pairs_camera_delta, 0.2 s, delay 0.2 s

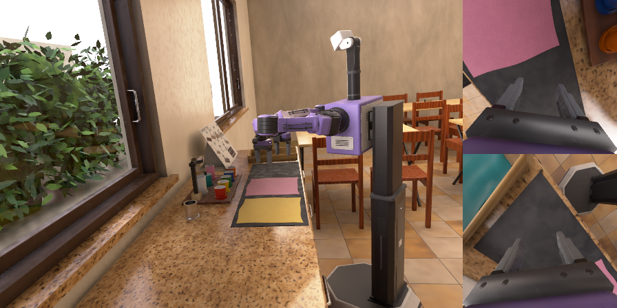R 307 -5 1906, 10 97 22, 75 7 -66, 66. L 180 40 1767, 10 97 23, -75 -8 66, 66. Base. Camera 543, -10 -97 -23

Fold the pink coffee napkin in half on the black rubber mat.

R: position x=+0 y=-1 z=-1 rotation rx=+0.0 ry=+0.0 rz=+0.1 | L: position x=+0 y=+0 z=+0 | base forward=+0 left=+0 turn_left=+13.9
